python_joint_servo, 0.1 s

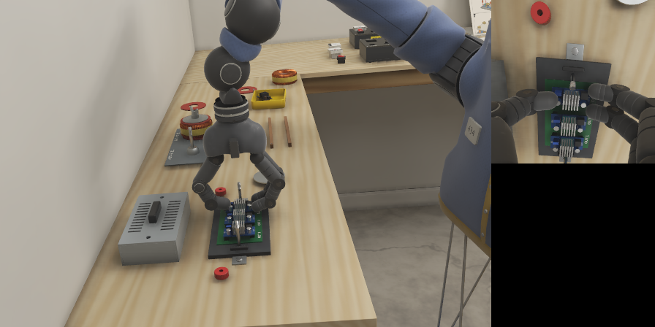R joints 131 16 -114 110 -65 33 11, 661 37 21, 0 0 -100, -99 14 0, 37, tips 0 -31 158, 15 29 160, -15 29 160. Torso joints 444. Camera 746 914 494, -10 -91 -40, -98 15 -9
arm.servo_j([2.285, 0.276, -1.998, 1.920, -1.135, 0.568, 0.193])
arm.gripper.move(0.037)
arm.move_thumb(0.000, -0.031, 0.158)
arm.move_index(0.015, 0.029, 0.160)
arm.move_middle(-0.015, 0.029, 0.160)
torso.move(0.444)

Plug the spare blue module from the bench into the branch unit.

arm.servo_j([2.287, 0.276, -1.996, 1.921, -1.135, 0.569, 0.192])
arm.gripper.move(0.022)
arm.move_thumb(0.000, -0.026, 0.158)
arm.move_index(0.015, 0.024, 0.160)
arm.move_middle(-0.015, 0.024, 0.160)
